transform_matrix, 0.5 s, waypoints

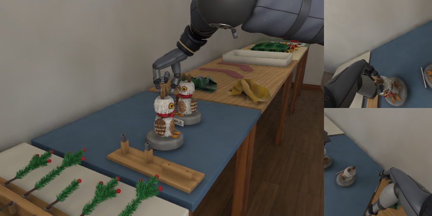R 479 -172 320, 0 0 -100, 100 0 0, 96, tips 15 -12 123, 21 106 124, 4 106 125, -13 107 122, -28 104 102. L 567 139 178, 2 2 -100, -96 -26 -3, 9, tips 15 -30 125, 15 -65 126, 6 -42 71, -10 -40 64, -21 -39 58. Base. Camera 245 855 410, 40 -85 -35, -91 -42 -1
right matrix: 0.000 1.000 0.000 0.479 1.000 0.000 0.000 -0.172 0.000 0.000 -1.000 0.320; gripper: 0.096; thumb: 0.015 -0.012 0.123; index: 0.021 0.106 0.124; middle: 0.004 0.106 0.125; ring: -0.013 0.107 0.122; little: -0.028 0.104 0.102
left matrix: 0.261 -0.965 0.024 0.567 -0.965 -0.261 0.017 0.139 -0.010 -0.027 -1.000 0.178; gripper: 0.009; thumb: 0.015 -0.030 0.125; index: 0.015 -0.065 0.126; middle: 0.006 -0.042 0.071; ring: -0.010 -0.040 0.064; little: -0.021 -0.039 0.058
base: 0.000 0.000 0.000

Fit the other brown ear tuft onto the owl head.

left matrix: 0.261 -0.965 0.024 0.566 -0.965 -0.261 0.017 0.140 -0.010 -0.028 -1.000 0.199; gripper: 0.012; thumb: 0.015 -0.026 0.125; index: 0.015 -0.067 0.126; middle: 0.007 -0.043 0.073; ring: -0.010 -0.041 0.066; little: -0.021 -0.039 0.060
